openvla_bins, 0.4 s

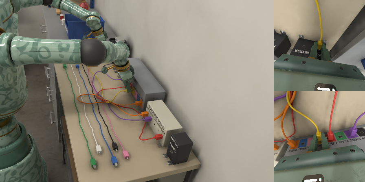R -43 -12 1209, 17 76 63, -36 -55 76, 14. L -198 -250 1535, 23 73 64, -35 -55 76, 14. Base. Camera 705, 12 -83 -54

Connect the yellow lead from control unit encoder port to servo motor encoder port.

139 127 132 130 130 126 0 138 127 132 130 129 126 1 128 128 128
